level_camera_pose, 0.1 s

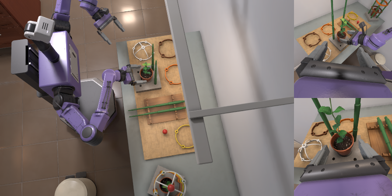R -61 1353 571, 81 53 27, 32 -1 -95, 94. L -191 1168 719, 61 59 -54, -66 0 -75, 94. Base. Camera 1477, -2 95 30, 100 2 0
R485838393581553527532499405094 L452792430561559446434500425094 B500500500

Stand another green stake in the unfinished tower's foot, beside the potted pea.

R478830383577561521530494405094
